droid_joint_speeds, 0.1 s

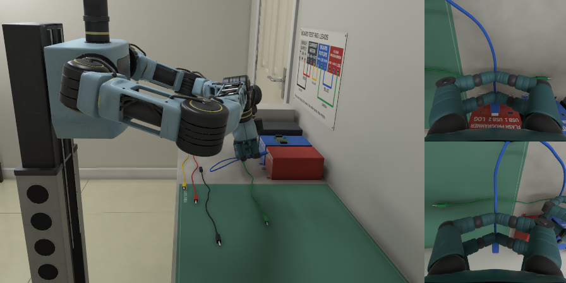R joints 78 32 -82 109 69 -85 -14, 471 -50 113, 23 10 -97, -1 99 11, 0, tips 19 -5 109, 19 6 108, -19 6 109, -19 -5 109. L joints 64 31 -72 94 69 -95 -31, 481 109 50, -1 -1 -100, -2 100 -1, 0, tips 19 5 109, 19 -6 109, -19 -6 108, -19 6 108. Torso joints 670. Base. Camera 279 -1026 509, 8 94 -33, 100 -7 3

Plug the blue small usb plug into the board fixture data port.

[-0.01, 0.00, 0.01, -0.01, 0.02, 0.01, -0.04, 1.00, 0.000, 0.000, 0.000, 0.000, 0.000, 0.000, 0.000, 0.000, 0.000, 0.000, 0.000, 0.000, -0.01, 0.00, 0.00, -0.02, -0.01, 0.01, -0.01, 1.00, 0.000, 0.000, 0.000, 0.000, 0.000, 0.000, 0.000, 0.000, 0.000, 0.000, 0.000, 0.000, 0.000, 0.000, 0.000, 0.00]
